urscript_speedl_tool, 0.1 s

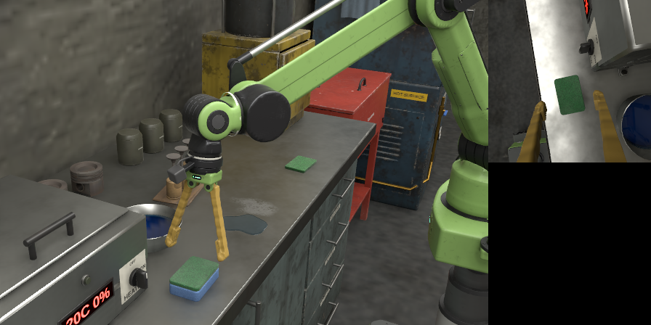R -74 559 862, -7 98 -16, -92 0 40, 96. Camera 641, 1 40 92, 100 -3 0

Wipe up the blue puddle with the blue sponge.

speedl(in_tool([-0.002, -0.002, 0.119, 0.00, 0.00, 0.00]), a=5)
rq_move(0)
